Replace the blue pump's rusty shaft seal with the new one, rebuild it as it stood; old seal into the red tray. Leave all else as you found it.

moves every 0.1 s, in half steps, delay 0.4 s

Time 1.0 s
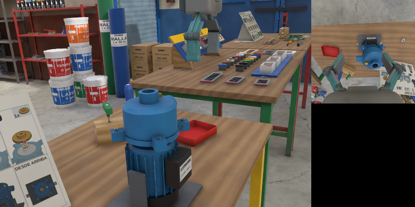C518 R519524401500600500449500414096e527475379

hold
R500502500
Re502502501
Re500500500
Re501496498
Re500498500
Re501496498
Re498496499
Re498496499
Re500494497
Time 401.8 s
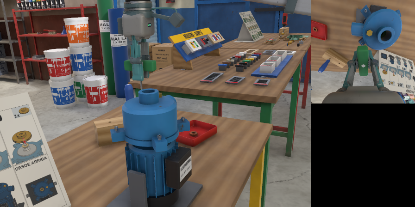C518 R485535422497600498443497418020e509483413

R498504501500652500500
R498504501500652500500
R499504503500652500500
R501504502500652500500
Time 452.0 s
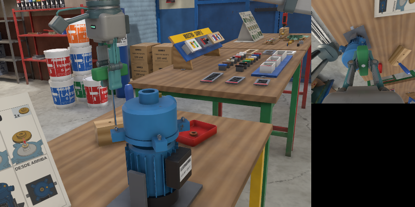C518 R471533398499600503420497561020e495481390

R503500501500350500500
R501500502500348500500
R501500502500348500500
R501500502500350500500
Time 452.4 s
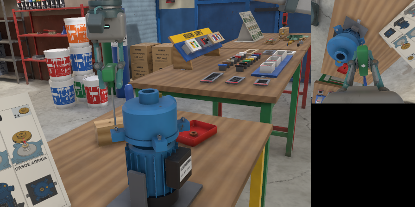C518 R471533398497600501403497477020e496481391

R500498500500350500500
R500498500500350500500
R500498500500350500500
R500500500500350500500
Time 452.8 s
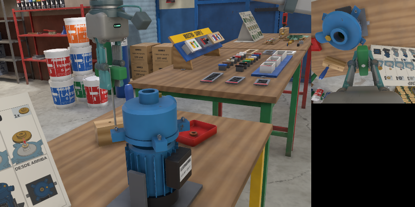C518 R471533398497600498456497410020e496481393

R500500500500350500500
R500500500500348500500
R500500500500348500500
R498500501500348500500
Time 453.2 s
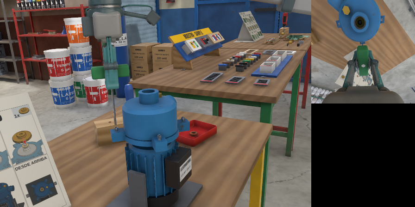C518 R471533398500600497541497409020e495481394

R499500503500350500500
R499500503501350502500
R500502500501350502500
R499502498500352500500
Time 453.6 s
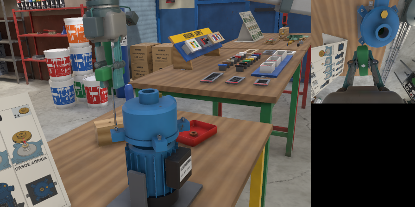C518 R471533398503600498597497475020e493481393

R499504498500370500500
R498504501500392500500
R500510500500432500500
R500514500500464500500
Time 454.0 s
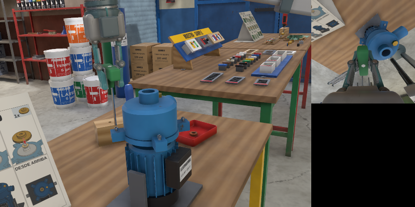C518 R471533399503600500581497558020e493481392

hold
hold
hold
hold
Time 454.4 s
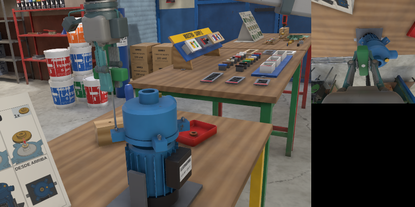C518 R471535399503600502545497589020e493483391

R500504500500536500500
R500504500500572500500
R500504500500610500500
R500504500500632500500
R502504499500644500500
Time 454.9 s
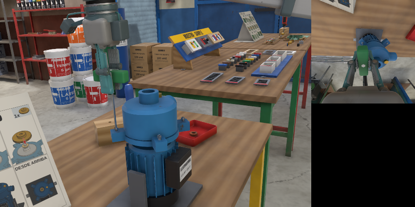C518 R471535399502600502544497590020e493483391

R502504499500650500500
R502504499500652500500
R502504499497652499500
R500504500497652499500
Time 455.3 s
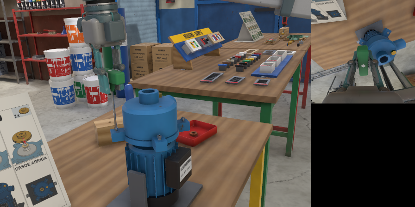C518 R471535399503600500588497547020e493483392

R500504500497652499500
R501504497500652500500
R501504497500652500500
R501504497500654500500
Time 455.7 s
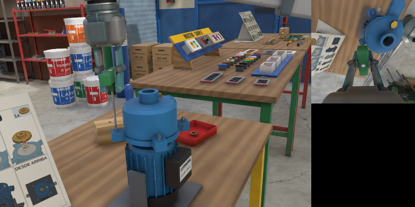C518 R471535399502600498593498463020e494483393

R499504498497654499500
R499504498497652499500
R499504498498652501500
R499504498498652501500
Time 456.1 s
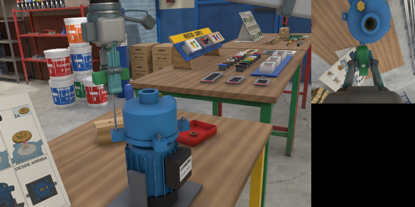C518 R471535398499600498530498405020e495483393

R499504498498652501500
R497504499498652501500
R497504499498652501500
R497504499498652501500
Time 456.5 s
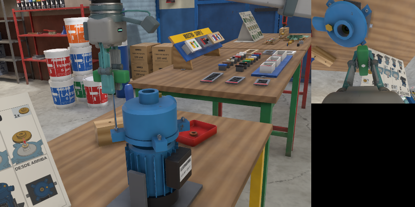C518 R471535398497600499445498417020e496483392

R497504499498652501500
R497504499498652501500
R498504501500652500500
R498504501500652500500
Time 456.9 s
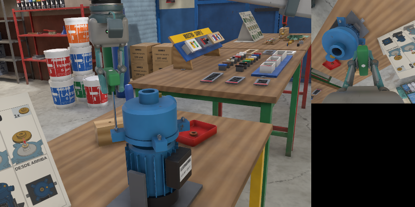C518 R471535398497600502401497489020e496483391

R498504501500650500500
R500504500500638500500
R500502500500618500500
R500492500500580500500
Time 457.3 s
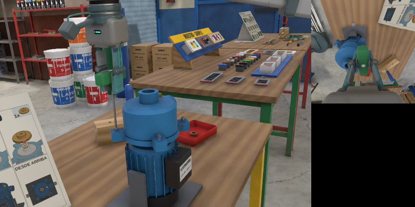C518 R471535398499600503429497570020e494483390

R500484500500536500500
R500482500500476500500
R500488500500426500500
R500496500500386500500
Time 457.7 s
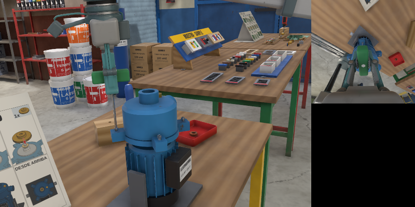C518 R471535398502600503497497600020e493483391

R499500498500366500500
R501500497500356500500
R501500497500352500500
R500498500500350500500
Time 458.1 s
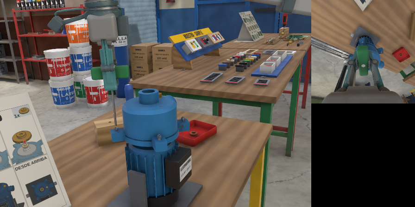C518 R471533399501600503481497598020e494481390

R500498500500350500500
R500498500500350500500
R502500499500350500500
R503500501500350500500
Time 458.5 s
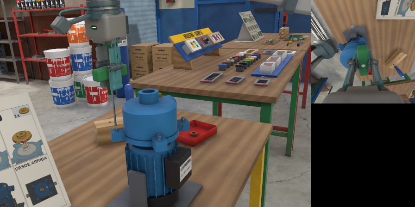C518 R471533398498600503414497551020e495481390

R503500501500350500500
R501500502500350500500
R501500502500348500500
R501500502500348500500
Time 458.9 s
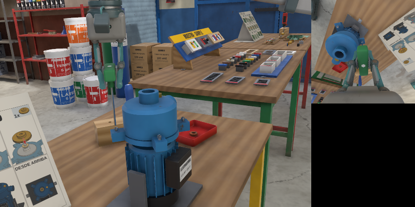C518 R471533398497600501406497466020e496481391

R500500500500350500500
R500500500500350500500
R500500500500350500500
R500500500500350500500
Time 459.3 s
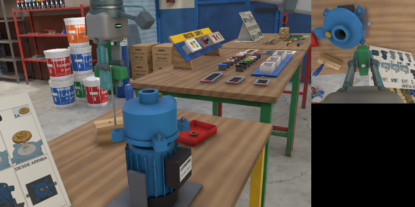C518 R471533398497600498466497406020e496481393

R500498500502350499500
R498498501500348500500
R498500501500348500500
R499500503500350500500
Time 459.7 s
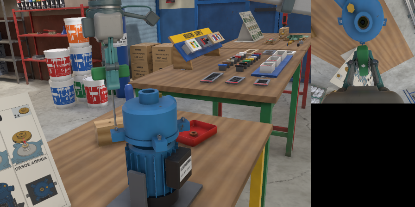C518 R471533398500600497551497414020e494481394

R500500500500350500500
R500500500500350500500
R500502500500352500500
R500504500500368500500
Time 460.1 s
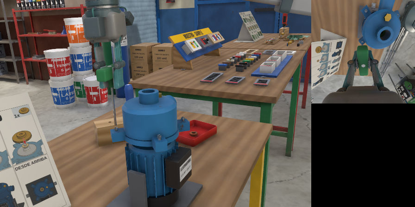C518 R471533399503600498599497486020e493481393

R500506500500392500500
R500510500500432500500
R500514500500466500500
R500512500
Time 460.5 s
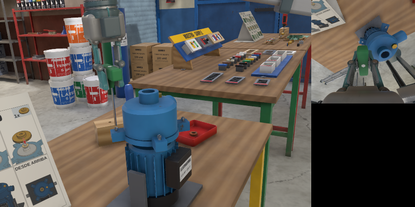C518 R471533399503600501575497566020e493482392

R500508500500496500500
hold
hold
hold
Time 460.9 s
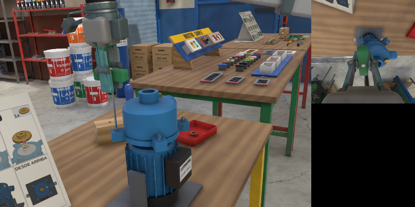C518 R471535399503600502544497590020e493483391

R500504500500536500500
R500504500500572500500
R500504500500610500500
R500504500500632500500
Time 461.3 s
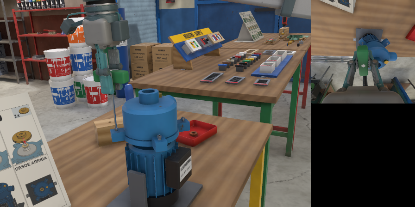C518 R471535399503600502543497590020e493483391

R500504500500646500500
R500504500500650500500
R502504499500652500500
R502504499500652500500
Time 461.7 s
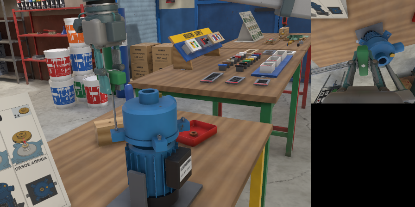C518 R471535399503600501583497556020e493483392

R502504499498652501500
R500504500498652501500
R500504500497654499500
R499504498499654498500
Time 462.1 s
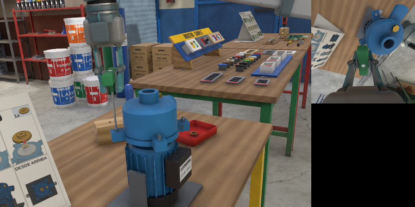C518 R471535399502600499596498473020e493483393

R499504498499652498500
R499504498500652500500
R499504498500652500500
R499504498498654501500
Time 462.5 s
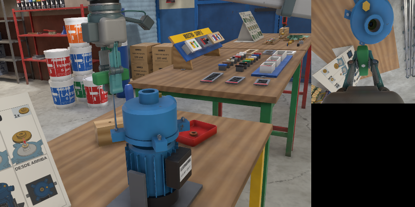C518 R471535399500600497540497408020e495483394

R499504498498654501500
R499504498498652501500
R499504498498652501500
R497504499498652501500
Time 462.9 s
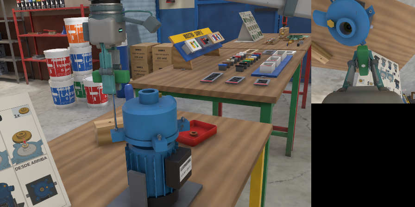C518 R471535398497600499455498411020e496483393

R497504499498652501500
R497504499498652501500
R498504501498652501500
R498504501498654501500
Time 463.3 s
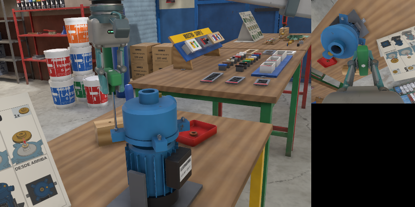C518 R471535398497600501402497479020e496483391

R498504501498654501500
R498504501500650500500
R500504500500638500500
R500502500500618500500
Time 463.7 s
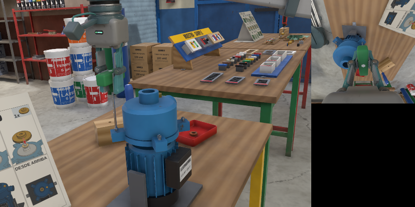C518 R471535398498600503421497562020e495483390

R500494500500580500500
R500484500500536500500
R499482498500476500500
R499484498500426500500
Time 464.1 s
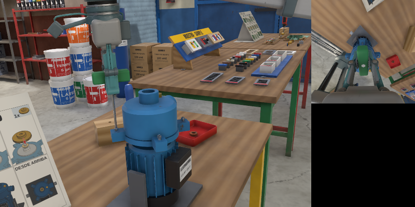C518 R471535398501600503490497599020e494483391

R499494498500386500500
R500500500500366500500
R502498499500356500500
R502498499500352500500
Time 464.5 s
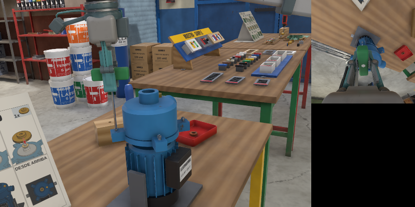C518 R471533398501600503489497599020e494481390

R500500500500350500500
R500500500500350500500
R502500499500350500500
R502500499500350500500
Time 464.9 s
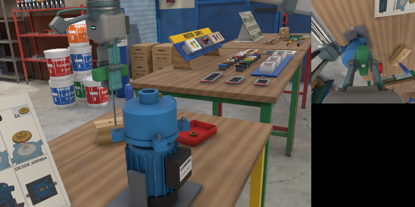C518 R471533398499600503420497561020e495481390

R500500500500350500500
R500500500500348500500
R501500502500348500500
R501500502500350500500
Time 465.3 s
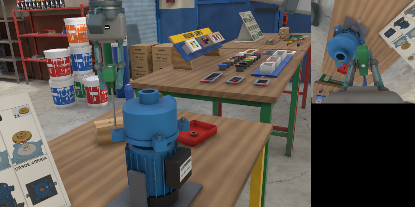C518 R471533398497600501403497477020e496481391

R501500502500350500500
R500498500500350500500
R500498500500350500500
R500498500500350500500
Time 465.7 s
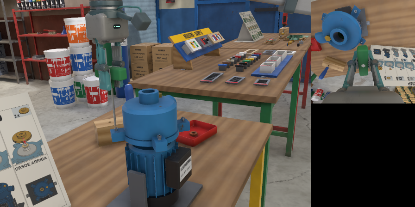C518 R471533398497600498456497410020e496481393

R501500502500350500500
R501500502500348500500
R500500500500348500500
R500500500500348500500
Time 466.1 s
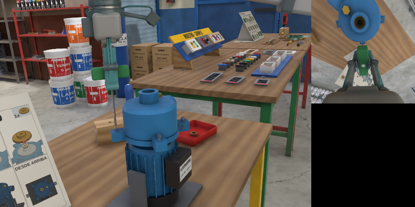C518 R471533398500600497541497409020e495481394

R498500501500350500500
R498500501500350500500
R498502501500350500500
R500502500500352500500
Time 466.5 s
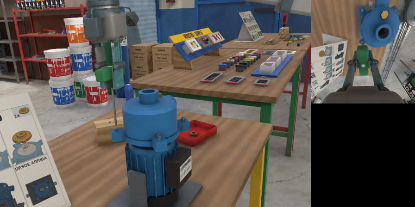C518 R471533398503600498597497475020e493481393

R500504500500370500500
R500504500500392500500
R500510500500432500500
R499514498500464500500
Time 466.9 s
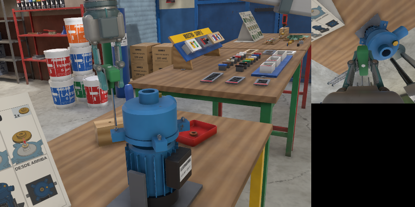C518 R471534399504600500581497558020e492482392

R499512498
hold
hold
hold
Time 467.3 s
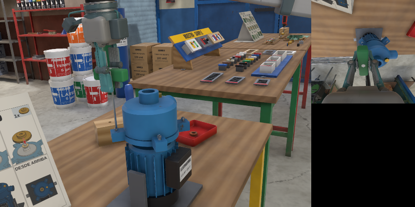C518 R471535399503600502545497589020e493483391

R500504500498536501500
R500504500498572501500
R501504502500610500500
R500504500500632500500
R502504499500644500500
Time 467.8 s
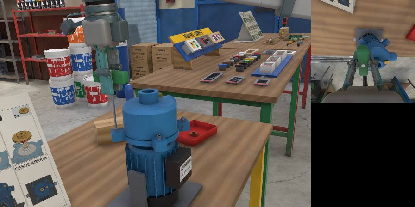C518 R471535398503600502544497590020e493483391

R502504499500650500500
R502504499500652500500
R502504499500652500500
R502504499499652498500
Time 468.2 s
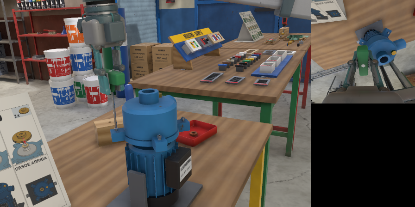C518 R471535399503600500588497547020e493483392

R500504500497652499500
R500504500497652499500
R501504497500652500500
R501504497500654500500
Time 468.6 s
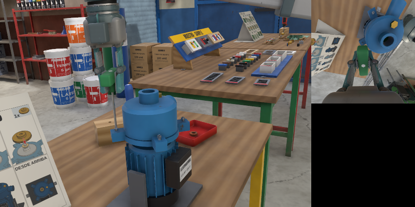C518 R471535398502600498593498463020e494483393

R501504497500654500500
R499504498497652499500
R499504498497652499500
R499504498497652499500
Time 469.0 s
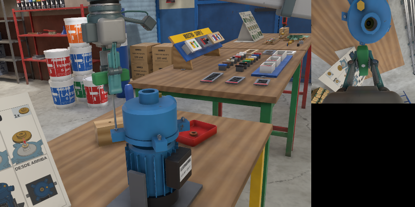C518 R471535398499600498530498405020e495483393

R499504498498652501500
R499504498498652501500
R499504498498652501500
R497504499498652501500
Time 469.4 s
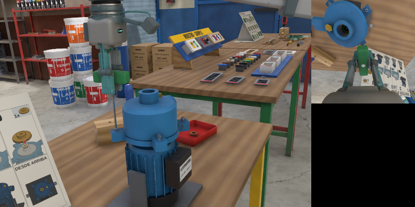C518 R471536398497600499445498416020e496484392

R498504501498654501500
R498504501498654501500
R498504501498652501500
R498504501498652501500
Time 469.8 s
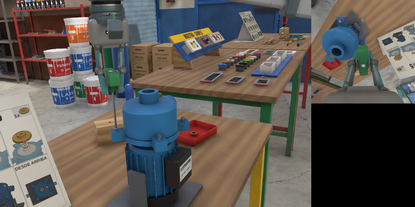C518 R471536398497600502401497489020e496484391

R500504500500650500500
R500504500500638500500
R500502500500618500500
R500492500500578500500
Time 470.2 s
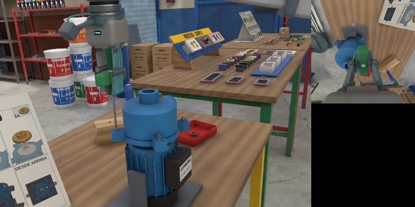C518 R471536398499600503429497570020e495484390

R500484500500536500500
R500482500500476500500
R499488498500426500500
R499496498500386500500
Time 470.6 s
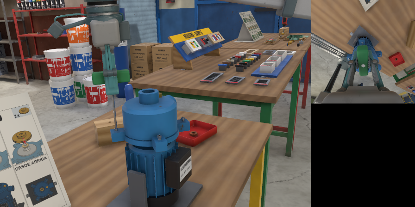C518 R471536398501600503497497600020e494483391

R499500498500366500500
R502500499500356500500
R502498499500352500500
R500498500500350500500
